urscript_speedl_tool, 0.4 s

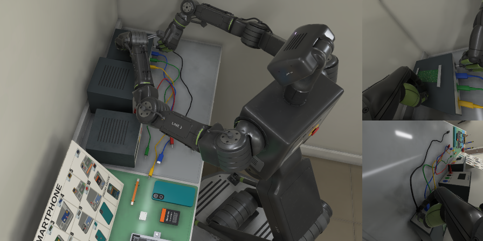R 23 1300 1207, -58 77 26, -6 28 -96, 1, tips 17 35 124, 17 56 126, 7 45 63, -10 43 56, -22 42 51. L -103 1248 1119, -1 100 6, 45 6 -89, 0, tips 15 -37 124, 16 -56 125, 7 -44 74, -10 -40 66, -21 -39 60. Base. Camera 1345, 7 84 54, 100 -8 0

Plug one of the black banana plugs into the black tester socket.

speedl(in_tool([-0.016, 0.001, 0.009, 0.00, 0.00, 0.00]), a=5) # right
rq_move(255) # right
set_thumb([0.000, 0.000, 0.000]) # right
set_index([0.000, 0.000, 0.000]) # right
set_middle([0.000, 0.000, 0.000]) # right
set_ring([0.000, 0.000, 0.000]) # right
set_little([0.000, 0.000, 0.000]) # right
speedl(in_tool([0.001, 0.000, 0.000, 0.00, 0.00, 0.00]), a=5) # left
rq_move(255) # left
set_thumb([0.002, -0.002, -0.001]) # left
set_index([0.000, 0.000, 0.000]) # left
set_middle([0.000, 0.000, 0.000]) # left
set_ring([0.000, 0.000, 0.000]) # left
set_little([0.000, 0.000, 0.000]) # left
set_base([0.000, 0.000, 0.000])
